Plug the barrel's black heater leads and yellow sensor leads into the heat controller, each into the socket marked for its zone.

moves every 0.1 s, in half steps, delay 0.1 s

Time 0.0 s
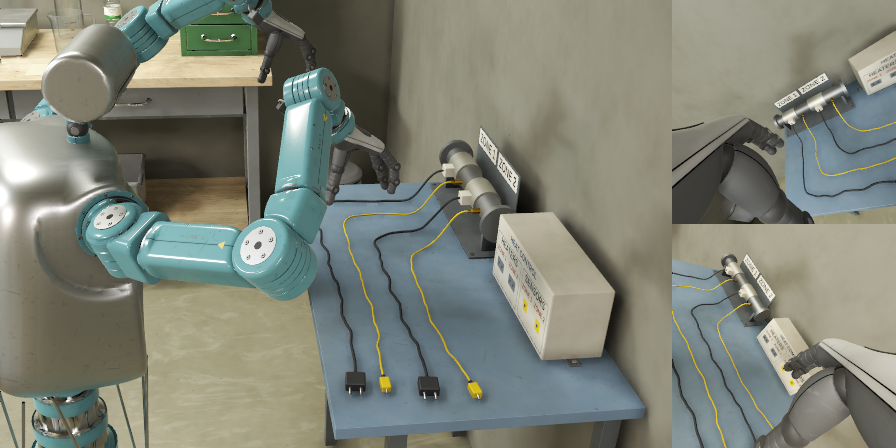C528 R517654568500600500585500553096t515488623i521606624m504606625e487646495 L481636670500600500415500447096t515512623i521394624m504394625e402622686

hold
B502501499
B508505495
B516510489
B524514484
B532518480
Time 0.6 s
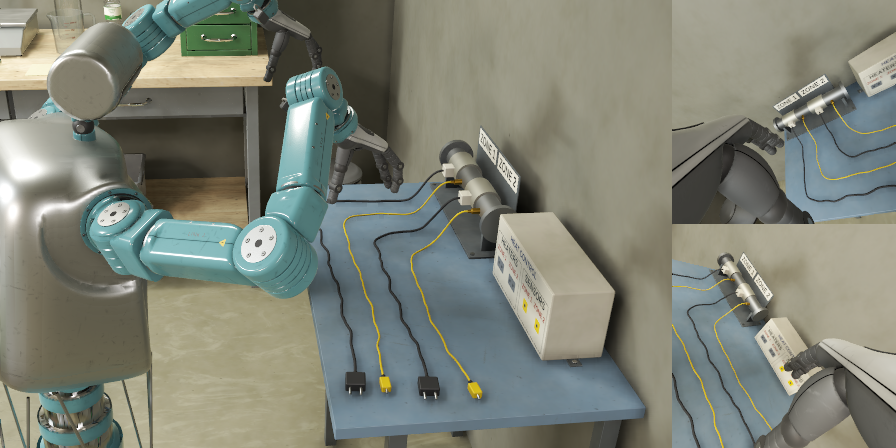C528 R519654570500600500586500551096t515488623i521606624m504606625e487646497 L485636672500600500414500449096t515512623i521394624m504394625e406622689

B538522475
B544525471
B549527468
B553530466
B556531464
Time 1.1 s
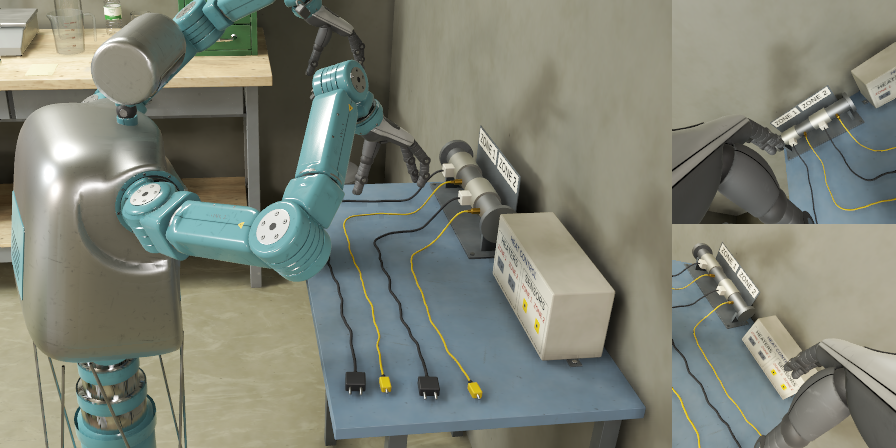C528 R532654578500600500591500541096t515488623i521606624m504606625e492646508 L509636683500600500409500459096t515512623i521394624m504394625e430622708

B558532462
B559533461
B558532462
B556531463
B554530465
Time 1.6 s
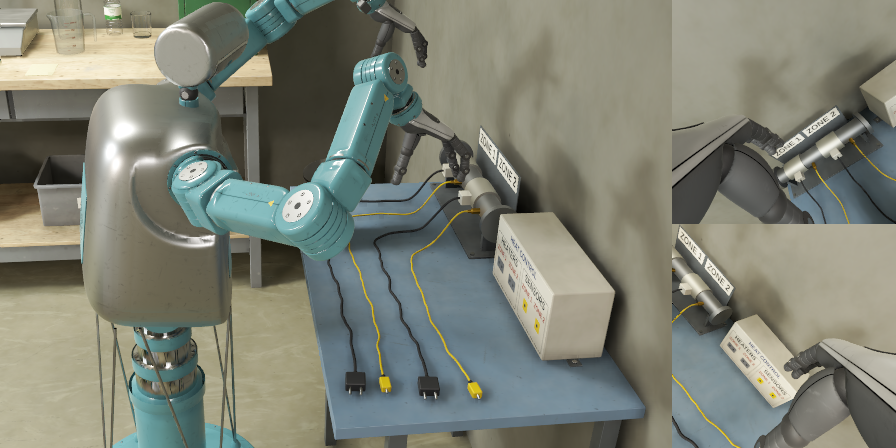C528 R550654587500600500596500528096t515488623i521606624m504606625e500646524 L543636695500600500404500473096t515512623i521394624m504394625e468622730

B551528467
B546526470
B540523474
B533519478
B526515482
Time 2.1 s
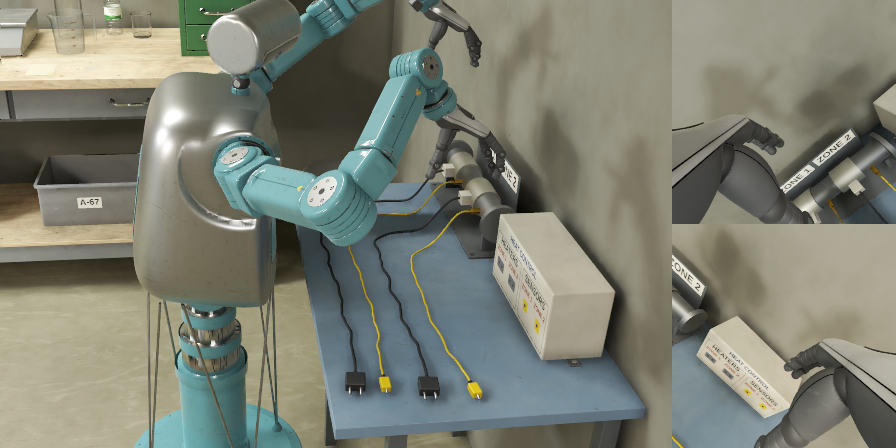C528 R566654592500600500599500516096t515488623i521606624m504606625e508646536 L571636700500600500401500484096t515512623i521394624m504394625e502622744

B519512487
B512507492
hold
hold
hold
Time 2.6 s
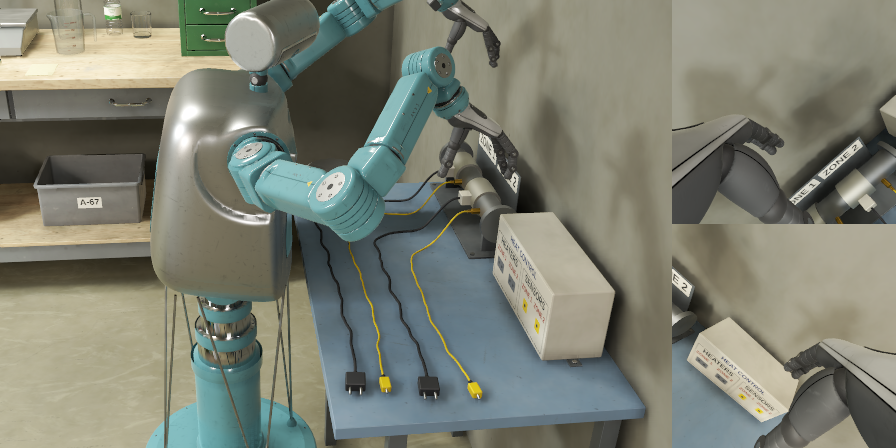C528 R570654593500600500599500513096t515488623i521606624m504606625e512646539 L580636700500600500401500488096t515512623i521394624m504394625e515622748

hold
hold
hold
hold
R500516490t500503501i500497501m500497500
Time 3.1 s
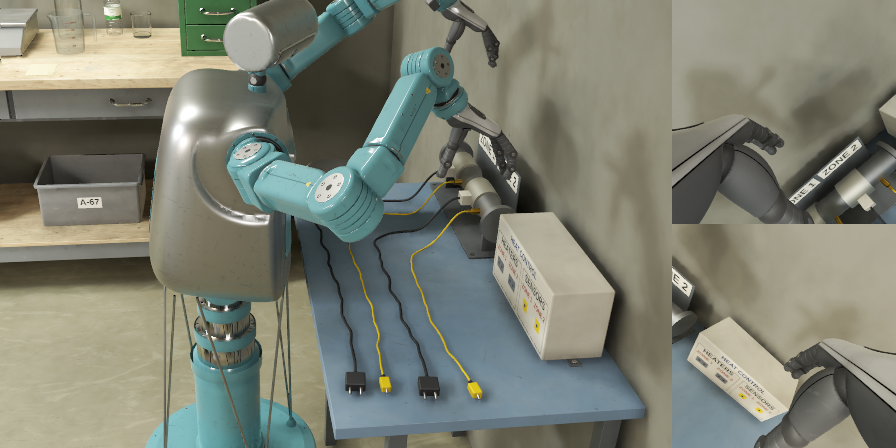C528 R570654593500600500599500513096t515488623i521606624m504606625e511646539 L579636700500600500401500488096t515512623i521394624m504394625e514622748

R501536477497498500500t500508501i500492501m500491500
R501556463t500512501i500489501m500488500
R501570453497498500500t500512500i500488500m500488500
R502580444497498500500t500511500i500489500m500488500
R501586440497496500500t500512500i500489500m500488500
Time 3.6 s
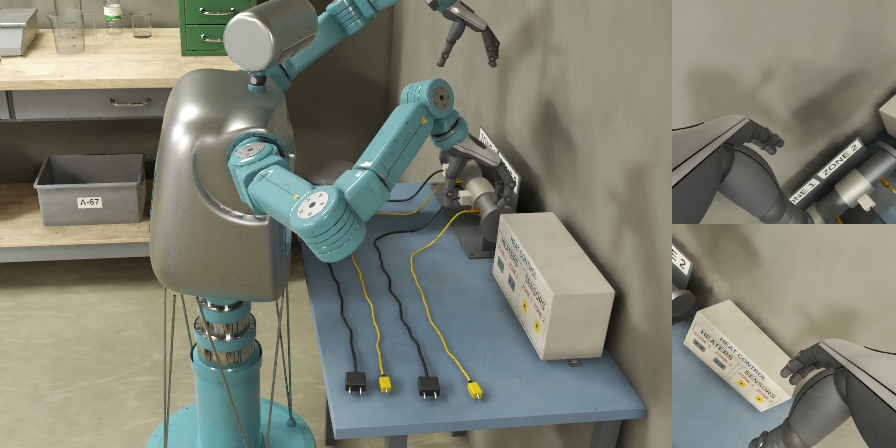C528 R570668584501600498599500514075t515502624i521591626m504592625e505653534 L579636700500600500401500488096t515512623i521394624m504394625e514622748

R502590437496496498500t500513500i500489500m500488500
R504588436496498498500t500512500i500489500m500488500
R502588434494498499500t500510500i500488500m500488500
R502586434494496499500t500509500i500489500m500490500
R501586433t500507500i500494500m500495500
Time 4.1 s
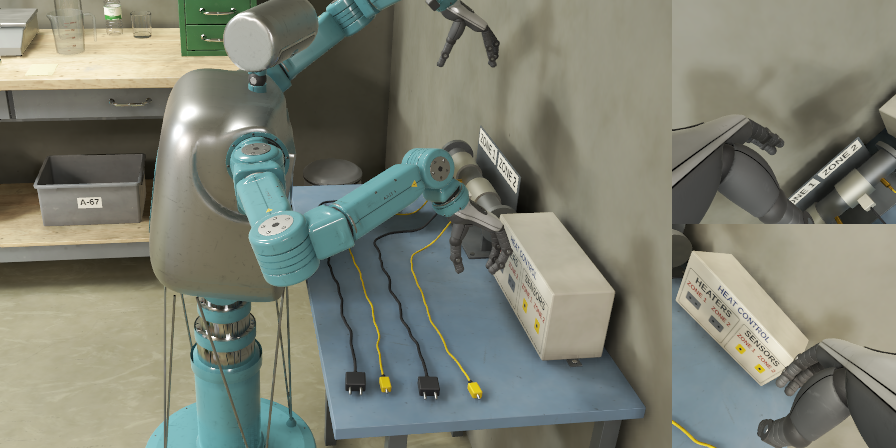C528 R571689569502600494599499517042t515518625i521575626m504575625e488660528 L579636700500600500401500488096t515512623i521394624m504394625e514622748

R502586430496496498500t500503500i500497500m500497500
R502584430494496499500t500499500i500498500
R503580432494496499500t500506499i500495499m500496499
R504572436t500502500i500500499m500499500
R502560444497498500500i500501500m500501500e492508499
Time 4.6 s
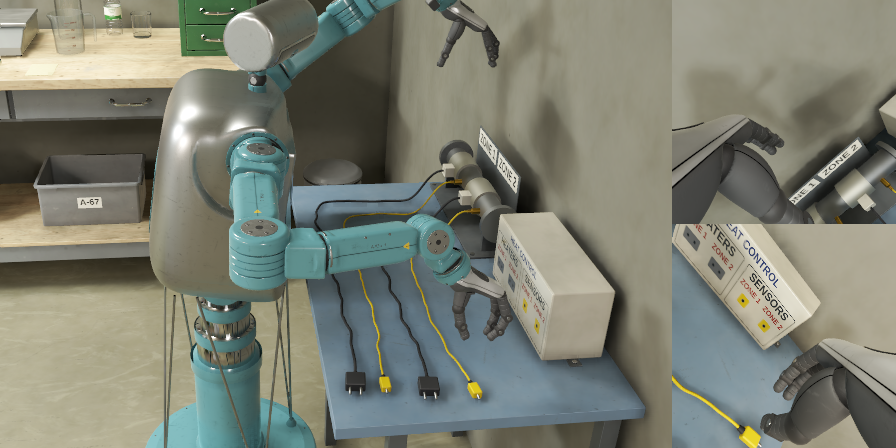C528 R572714548503599490598500521026t515526624i521566625m504567625e478662526 L579636700500600500401500488096t515512623i521394624m504394625e514622748

R501546457497498500500
R501532470m500501500
R501514484499500498500
R499504496
hold
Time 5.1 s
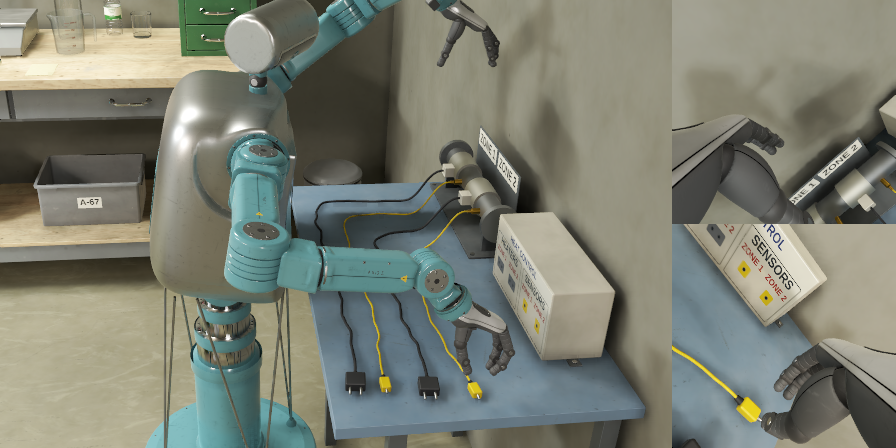C528 R572723539504599489598499522028t515525625i521568625m504569625e477663526 L579636700500600500401500488096t515512623i521394624m504394625e515622748

hold
R499514506
R500530510
R499540513
R501542512
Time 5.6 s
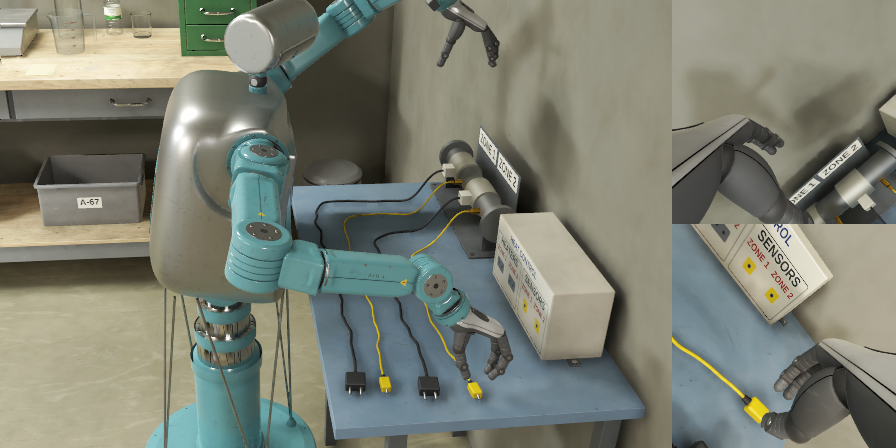C528 R572727541503599489598499522028t515525625i521568625m504569625e478663526 L579636700500600500401500488096t515512623i521394624m504394625e515622748

R500538507
R500528503
R498516501
R500504500
hold
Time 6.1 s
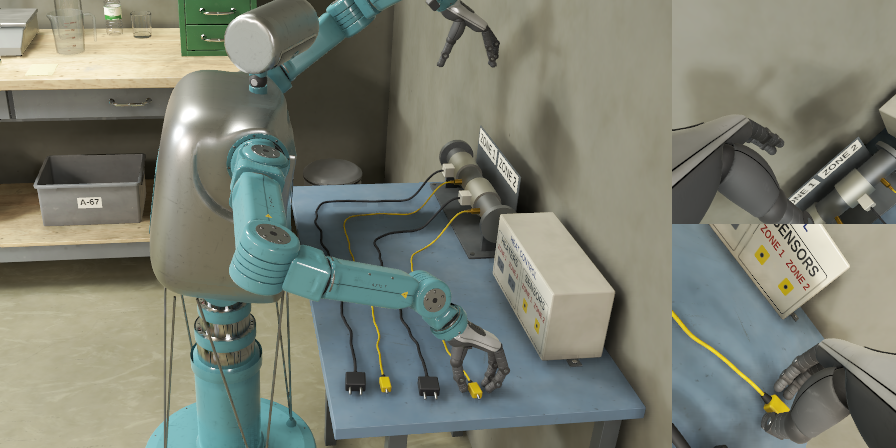C528 R572735542503599489598499522028t515525625i521568625m504569625e480664526 L579636700500600500401500488096t515512623i521394624m504394625e515622748

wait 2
R500500500t500503500i500497500m500497500
R500502500t500506500i500495500m500495500
Ri500495500m500495500
Rt500505500i500495500m500495500
Rt500505500i500495500m500495500
Rt500500499i500494500m500495500
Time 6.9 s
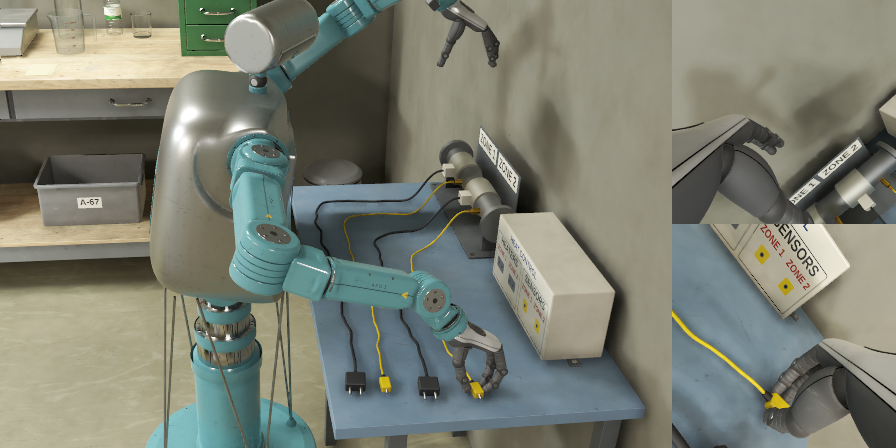C528 R572735542503599489598499522017t515531625i521563626m504563625e480664526 L579636700500600500401500488096t515512623i521394624m504394625e515622748

Rt500505498i500497499m500499499
R500498500t501513496i500493497m500498498
R502488503502498506500t502521493i499490495m500496497
R507474507504494512500t502520493i499489495
R513460511506492518500i499488496m500494498
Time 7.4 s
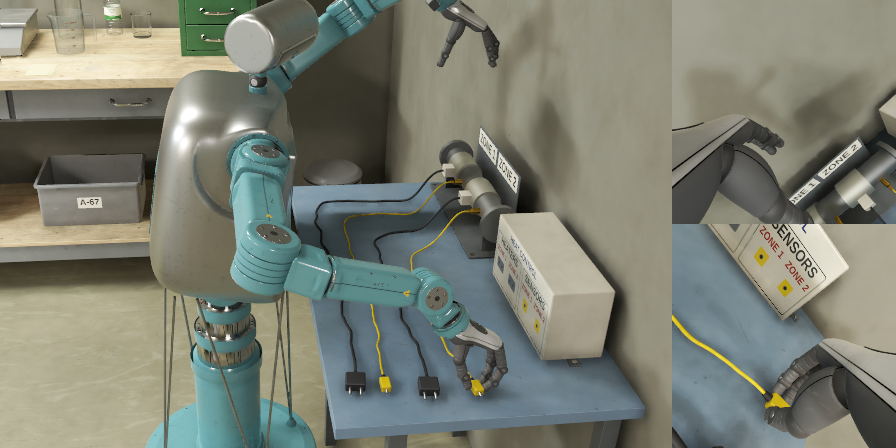C528 R572733543501599490597502523013t515533624i521560625m504561625e481664526 L579636700500600500401500488096t515512623i521394624m504394625e515622748

R515450514507488524500t502518494
R517450520506482525500
R517458524505474524500e555496512
R515472528503468518500e554492513
R514486530501466512500
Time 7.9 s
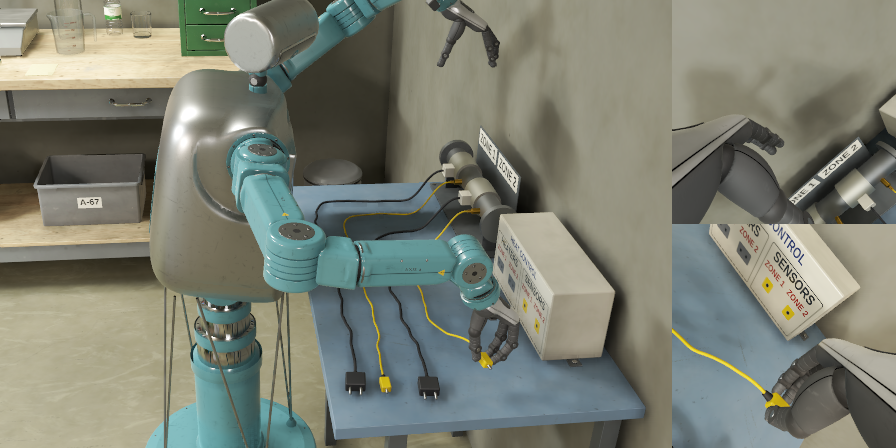C528 R576721548482598493590520540013t515533624i521561625m504561625e492664529 L579636700500600500401500488096t515512623i521394624m504394625e514622748

R513496528501464509500
R514498530502464506500
R511496529501464502500
R511496529501464502500
R513496528502464499500
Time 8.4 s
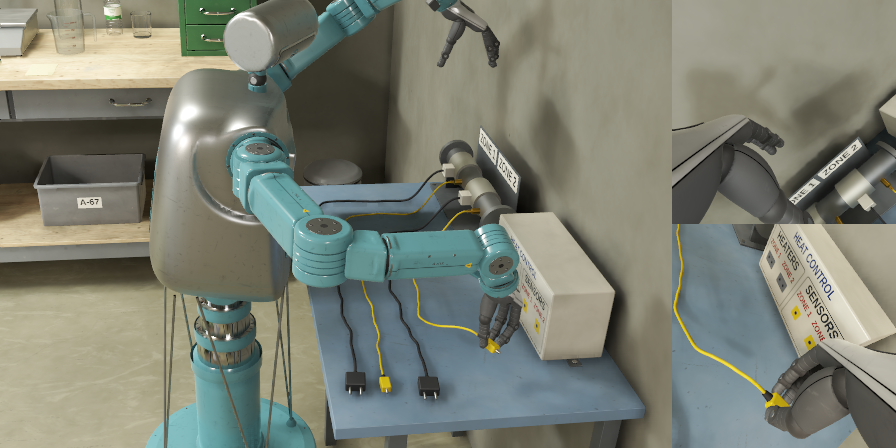C528 R579720556480597487570524567013t515533624i521561625m504561625e503664532 L579636700500600500401500488096t515512623i521394624m504394625e514622748

R511496526505464497500
R509496526505464494500
R509496526507464493500
R509496526507466490500
R507496524507466490500
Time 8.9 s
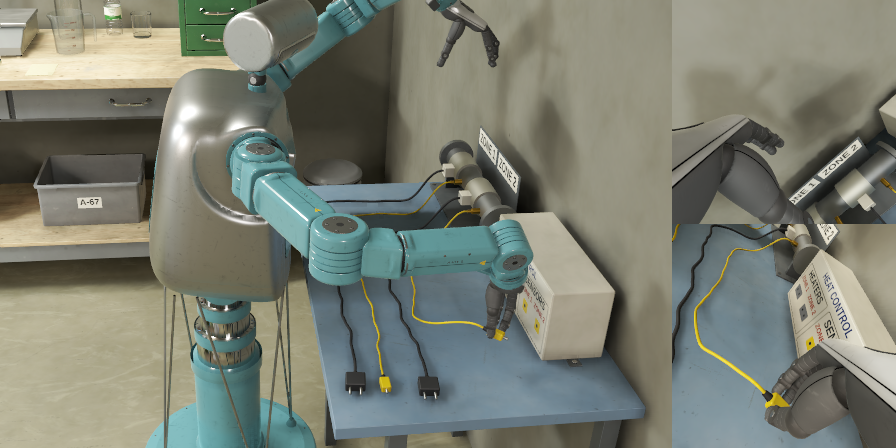C528 R581719562488598486547518586013t515533624i521561625m504561625e509664536 L579636700500600500401500488096t515512623i521394624m504394625e514622748

R508496521507466490500e513496508
R508496521507466490500
R509496523507466490500
R509498523507466490500
R511500522507466490500
